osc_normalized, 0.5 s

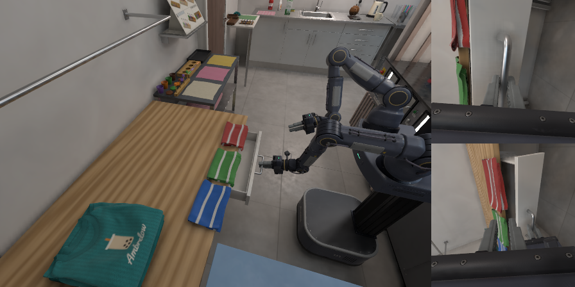R 503 -88 909, 90 24 -37, -38 0 -93, 18. L 628 97 746, 95 0 -31, -31 0 -95, 12. Base. Camera 669 901 1650, 21 -69 -69, -96 -29 0

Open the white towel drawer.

[-0.004, -0.004, 0.001, 0.000, 0.000, 0.000, 0.68, -0.323, -0.002, 0.001, 0.000, 0.000, 0.000, 0.86, 0.000, 0.000, 0.000]
